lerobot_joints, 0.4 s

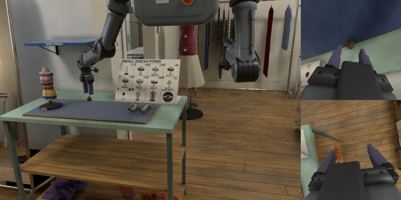R joints -17 6 -10 121 14 -74 -2, 429 -220 996, 50 0 -87, 0 -100 0, 94. L joints 19 26 46 46 -15 -78 115, 388 676 871, 1 0 -100, 49 87 1, 52. Torso joints 611. Base. Camera -1108 -213 1327, 91 28 -30, 28 -96 -4
{"right_j1.pos": -16.6, "right_j2.pos": 5.6, "right_j3.pos": -10.2, "right_j4.pos": 121.2, "right_j5.pos": 13.6, "right_j6.pos": -74.2, "right_j7.pos": -2.1, "right_grip.pos": 100, "left_j1.pos": 19.4, "left_j2.pos": 26.3, "left_j3.pos": 45.9, "left_j4.pos": 46.3, "left_j5.pos": -15.4, "left_j6.pos": -77.6, "left_j7.pos": 114.5, "left_grip.pos": 55, "t1.pos": 610.8, "forward.pos": 0.0, "left.pos": 0.0, "turn_left.pos": 0.0}

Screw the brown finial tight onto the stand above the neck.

{"right_j1.pos": -16.6, "right_j2.pos": 5.6, "right_j3.pos": -10.2, "right_j4.pos": 121.2, "right_j5.pos": 13.6, "right_j6.pos": -74.2, "right_j7.pos": -2.1, "right_grip.pos": 100, "left_j1.pos": 20.2, "left_j2.pos": 27.1, "left_j3.pos": 44.8, "left_j4.pos": 42.3, "left_j5.pos": -14.4, "left_j6.pos": -74.6, "left_j7.pos": 113.9, "left_grip.pos": 55, "t1.pos": 610.8, "forward.pos": 0.0, "left.pos": 0.0, "turn_left.pos": 0.0}
